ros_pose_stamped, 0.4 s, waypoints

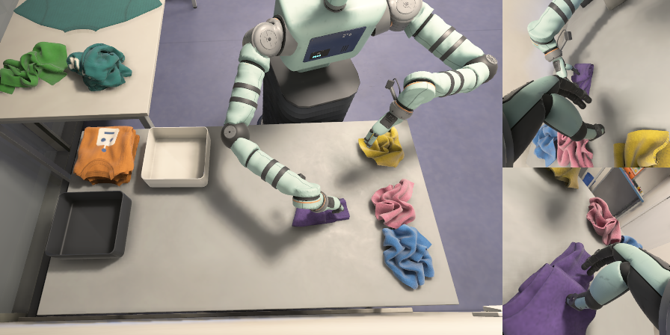R 589 -157 799, -1 -4 -100, 23 97 -4, 45, tips 13 10 104, 18 67 105, 3 67 105. L 439 39 932, -4 8 -100, -45 89 8, 39, tips 12 -14 104, 18 -65 105, 3 -65 105. Base. Camera 831 -449 1797, -42 8 -91, 26 96 -3
right_pose: {position: {x: 0.5888, y: -0.1569, z: 0.7994}, orientation: {x: -0.116, y: -0.993, z: 0.022, w: 0.003}}
right_gripper: {position: 0.0448}
right_thumb: {thumb_x: 0.0130, thumb_y: 0.0099, thumb_z: 0.1043}
right_index: {index_x: 0.0176, index_y: 0.0672, index_z: 0.1049}
right_middle: {middle_x: 0.0030, middle_y: 0.0673, middle_z: 0.1052}
left_pose: {position: {x: 0.4387, y: 0.0393, z: 0.9320}, orientation: {x: 0.233, y: -0.972, z: -0.041, w: 0.010}}
left_gripper: {position: 0.0387}
left_thumb: {thumb_x: 0.0122, thumb_y: -0.0140, thumb_z: 0.1042}
left_index: {index_x: 0.0177, index_y: -0.0652, index_z: 0.1053}
left_middle: {middle_x: 0.0030, middle_y: -0.0653, middle_z: 0.1053}
base: {forward: 0.0000, left: 0.0000, turn_left: 0.000}

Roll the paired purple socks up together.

right_pose: {position: {x: 0.5875, y: -0.1617, z: 0.8194}, orientation: {x: -0.134, y: -0.991, z: -0.005, w: -0.002}}
right_gripper: {position: 0.0473}
right_thumb: {thumb_x: 0.0130, thumb_y: 0.0087, thumb_z: 0.1043}
right_index: {index_x: 0.0176, index_y: 0.0690, index_z: 0.1049}
right_middle: {middle_x: 0.0030, middle_y: 0.0698, middle_z: 0.1052}
left_pose: {position: {x: 0.4387, y: 0.0393, z: 0.9321}, orientation: {x: 0.233, y: -0.972, z: -0.041, w: 0.010}}
left_gripper: {position: 0.0386}
left_thumb: {thumb_x: 0.0125, thumb_y: -0.0143, thumb_z: 0.1042}
left_index: {index_x: 0.0177, index_y: -0.0654, index_z: 0.1053}
left_middle: {middle_x: 0.0031, middle_y: -0.0637, middle_z: 0.1052}
base: {forward: 0.0003, left: 0.0000, turn_left: 0.001}
